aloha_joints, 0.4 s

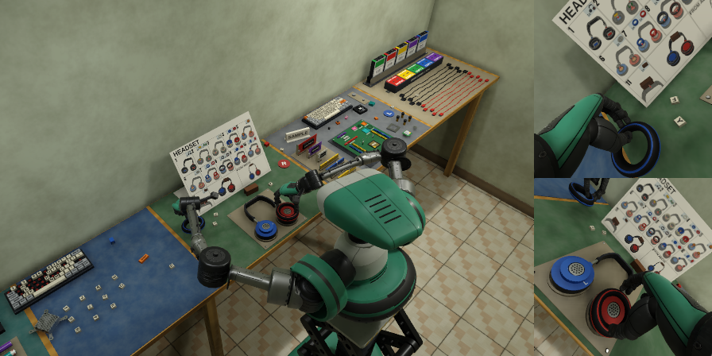R joints 107 55 -102 127 57 -65 66, 474 -108 74, 0 -1 -100, 97 25 0, 65, tips 15 6 125, 24 87 126, 6 87 125, -10 40 66, -22 39 60. L joints 109 39 -111 69 92 -43 17, 696 220 75, 1 -1 -100, -96 26 -1, 11, tips 15 -33 124, 24 -59 125, 7 -58 126, -10 -41 61, -22 -40 55. Torso joints 220. Base. Camera -373 787 1426, 53 -49 -70, -68 -73 0
[1.904, 0.688, -1.933, 1.206, 1.607, -0.752, 0.301, 0.11, 0.015, -0.033, 0.124, 0.024, -0.059, 0.125, 0.007, -0.058, 0.126, -0.010, -0.041, 0.061, -0.022, -0.040, 0.055, 1.874, 0.968, -1.784, 2.218, 0.994, -1.139, 1.156, 0.68, 0.015, 0.006, 0.125, 0.024, 0.087, 0.126, 0.006, 0.087, 0.125, -0.010, 0.040, 0.066, -0.022, 0.039, 0.060, 0.220, 0.000, 0.000, 0.000]

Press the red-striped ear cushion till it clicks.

[1.904, 0.688, -1.933, 1.206, 1.607, -0.752, 0.301, 0.00, 0.015, -0.036, 0.123, 0.023, -0.058, 0.124, 0.006, -0.056, 0.125, -0.010, -0.041, 0.061, -0.022, -0.040, 0.055, 1.869, 0.971, -1.786, 2.225, 0.985, -1.140, 1.163, 0.68, 0.015, 0.006, 0.125, 0.024, 0.087, 0.126, 0.006, 0.087, 0.125, -0.010, 0.040, 0.065, -0.021, 0.039, 0.060, 0.220, 0.000, 0.000, 0.000]
